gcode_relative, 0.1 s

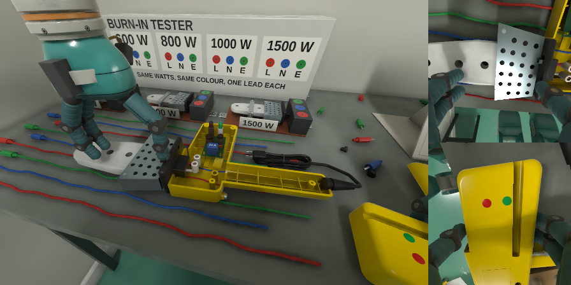R 288 -198 47, 1 2 -100, 98 -22 1, 79, tips 0 -50 145, 12 46 146, -12 46 147. L 342 192 75, 0 -3 -100, 8 -100 3, 90, tips 0 54 145, 12 -53 147, -12 -53 147. Base. Head 14 40. Camera 190 20 244, 75 18 -64, 23 -97 0

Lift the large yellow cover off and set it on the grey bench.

T1 G91 G1 X-0.5 Y0.1 Z-3.0 A0.0 B0.0 C0.0 S64.0
T2 G91 G1 X0.0 Y0.0 Z0.0 A0.0 B0.0 C0.0 S92.5
